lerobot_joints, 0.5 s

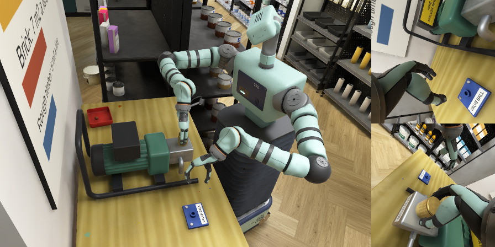R joints 88 42 -67 105 93 -75 47, 482 25 175, 0 -5 -100, 54 84 -5, 50, tips 13 8 105, 20 70 105, 6 70 105. L joints 61 70 -46 117 70 -83 53, 554 247 174, 24 30 -93, -88 46 -8, 49, tips 12 -8 104, 20 -70 105, 5 -70 105. Torso joints 222. Base. Camera 982 738 963, -45 -63 -63, -85 53 7
{"right_j1.pos": 87.9, "right_j2.pos": 41.9, "right_j3.pos": -66.5, "right_j4.pos": 105.3, "right_j5.pos": 93.2, "right_j6.pos": -74.6, "right_j7.pos": 47.2, "right_grip.pos": 62, "right_thumb_x.pos": 12.9, "right_thumb_y.pos": 8.0, "right_thumb_z.pos": 104.5, "right_index_x.pos": 20.2, "right_index_y.pos": 70.3, "right_index_z.pos": 105.4, "right_middle_x.pos": 5.9, "right_middle_y.pos": 70.2, "right_middle_z.pos": 105.1, "left_j1.pos": 61.4, "left_j2.pos": 69.8, "left_j3.pos": -46.4, "left_j4.pos": 117.3, "left_j5.pos": 70.0, "left_j6.pos": -83.4, "left_j7.pos": 53.3, "left_grip.pos": 61, "left_thumb_x.pos": 12.3, "left_thumb_y.pos": -8.5, "left_thumb_z.pos": 104.2, "left_index_x.pos": 20.0, "left_index_y.pos": -70.4, "left_index_z.pos": 105.0, "left_middle_x.pos": 5.1, "left_middle_y.pos": -70.3, "left_middle_z.pos": 105.1, "t1.pos": 222.4, "forward.pos": 0.0, "left.pos": 0.0, "turn_left.pos": 0.0}

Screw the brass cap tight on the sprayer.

{"right_j1.pos": 85.6, "right_j2.pos": 31.8, "right_j3.pos": -58.2, "right_j4.pos": 79.5, "right_j5.pos": 136.0, "right_j6.pos": -94.8, "right_j7.pos": -27.3, "right_grip.pos": 62, "right_thumb_x.pos": 13.1, "right_thumb_y.pos": 8.3, "right_thumb_z.pos": 104.5, "right_index_x.pos": 20.2, "right_index_y.pos": 70.5, "right_index_z.pos": 105.4, "right_middle_x.pos": 5.9, "right_middle_y.pos": 70.5, "right_middle_z.pos": 105.2, "left_j1.pos": 61.3, "left_j2.pos": 69.8, "left_j3.pos": -46.4, "left_j4.pos": 117.3, "left_j5.pos": 70.0, "left_j6.pos": -83.4, "left_j7.pos": 53.4, "left_grip.pos": 61, "left_thumb_x.pos": 12.4, "left_thumb_y.pos": -9.0, "left_thumb_z.pos": 104.2, "left_index_x.pos": 20.0, "left_index_y.pos": -70.3, "left_index_z.pos": 105.0, "left_middle_x.pos": 5.1, "left_middle_y.pos": -69.8, "left_middle_z.pos": 105.1, "t1.pos": 222.5, "forward.pos": 0.0, "left.pos": 0.0, "turn_left.pos": 0.0}
